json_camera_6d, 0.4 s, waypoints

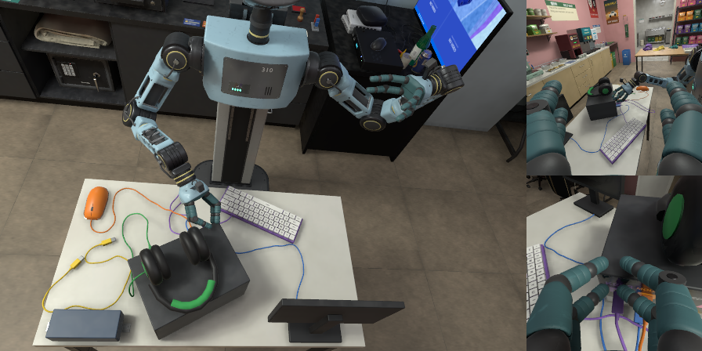R -156 138 1029, 47 87 14, -74 47 -47, 12, tips 18 -14 131, 19 14 131, -19 10 129, -19 -14 131. L 334 -209 941, -91 30 -30, -42 -71 57, 112, tips 19 66 131, 19 -66 131, -19 -66 131, -19 66 131. Base. Camera 1084, 17 -55 -82
{"right": {"position": [-0.156, 0.138, 1.029], "rotation": [0.479, -0.119, -0.870, -0.744, 0.472, -0.474], "gripper": 0.012, "thumb": [0.018, -0.014, 0.131], "index": [0.019, 0.014, 0.131], "middle": [-0.019, 0.010, 0.129], "ring": [-0.019, -0.014, 0.131]}, "left": {"position": [0.334, -0.209, 0.941], "rotation": [0.041, -0.642, -0.765, -0.422, -0.705, 0.570], "gripper": 0.112, "thumb": [0.019, 0.066, 0.131], "index": [0.019, -0.066, 0.131], "middle": [-0.019, -0.066, 0.131], "ring": [-0.019, 0.066, 0.131]}, "base": [0.000, 0.000, 0.000]}

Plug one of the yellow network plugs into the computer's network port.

{"right": {"position": [-0.122, 0.151, 1.025], "rotation": [0.434, -0.120, -0.893, -0.793, 0.419, -0.442], "gripper": 0.011, "thumb": [0.019, -0.014, 0.131], "index": [0.019, 0.013, 0.131], "middle": [-0.019, 0.018, 0.134], "ring": [-0.019, -0.014, 0.131]}, "left": {"position": [0.336, -0.207, 0.942], "rotation": [0.041, -0.641, -0.766, -0.422, -0.707, 0.568], "gripper": 0.112, "thumb": [0.019, 0.066, 0.131], "index": [0.019, -0.066, 0.131], "middle": [-0.019, -0.066, 0.131], "ring": [-0.019, 0.066, 0.131]}, "base": [0.000, 0.000, 0.000]}
